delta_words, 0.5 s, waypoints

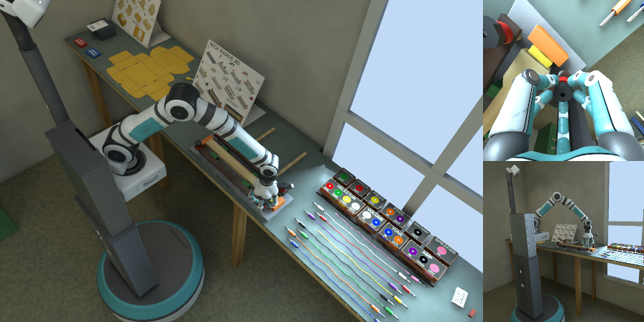R 141 1358 864, 0 100 0, -84 0 -55, 36, tips 0 -26 146, 23 -7 146, 15 21 146, -16 22 145, -25 -9 146. Base. Camera 1446, 3 78 62, 100 -3 0

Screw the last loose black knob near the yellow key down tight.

R right 0 ccw 58 open 7t500496501i506497501m502503500r498503501l496500499 B500500500
